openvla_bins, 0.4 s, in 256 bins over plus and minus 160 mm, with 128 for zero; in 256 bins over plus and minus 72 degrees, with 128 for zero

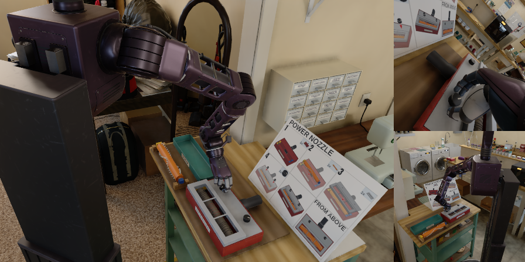R 94 197 1115, -4 83 56, 44 52 -73, 30, tips 13 18 104, 20 60 106, 6 61 105, -8 35 49, -19 35 45. Base. Camera 854, 4 -83 -56

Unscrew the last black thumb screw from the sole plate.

128 128 128 124 197 175 100 128 128 128 128 127 128 128 127 128 128 128 130 128 127 129 128 128 128
